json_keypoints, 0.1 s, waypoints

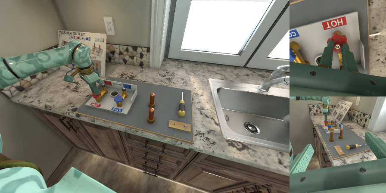R 340 -293 266, 30 95 -7, 91 -27 31, 110. L 441 438 93, 0 0 -100, 35 94 1, 18. Base. Camera 140 31 471, 67 27 -69, 38 -93 0
{"right": {"points": [303.8, -407.5, 274.2, 280.4, -276.1, 245.8, 399.2, -310.6, 285.8]}, "left": {"points": [440.8, 437.1, 212.6, 448.0, 455.5, 92.7, 434.6, 419.7, 92.5]}, "base": [0.0, 0.0, 0.000]}

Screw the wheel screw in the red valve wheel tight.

{"right": {"points": [303.9, -407.7, 274.1, 280.5, -276.2, 245.7, 399.2, -310.7, 285.8]}, "left": {"points": [441.3, 437.5, 212.5, 448.6, 455.8, 92.6, 435.0, 420.1, 92.4]}, "base": [0.1, 0.4, -0.001]}
